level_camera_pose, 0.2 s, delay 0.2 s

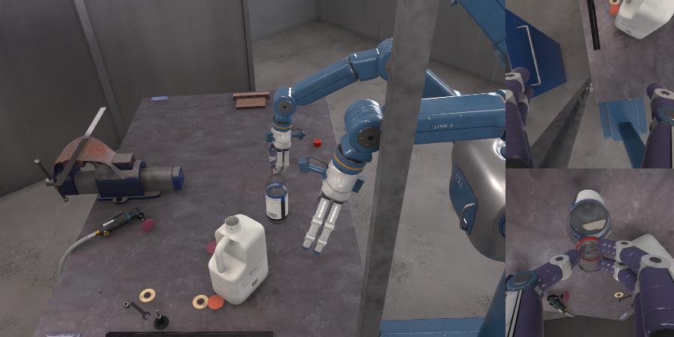R 4 869 1108, -17 98 -6, 32 0 -95, 18, tips 0 -18 145, 12 17 146, -12 16 146. L 82 632 622, -34 94 1, 24 8 97, 126, tips 0 75 145, 12 -74 147, -12 -74 147. Camera 1970, -5 62 79, 100 8 0
R501717527483598494532500405018t500500500i500500500m500500500 L520658406466594501524508597126t500500500i500500500m500500500

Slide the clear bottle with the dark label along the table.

R506718513482598494532500405003t500529484i500474488m500475489 L521658406
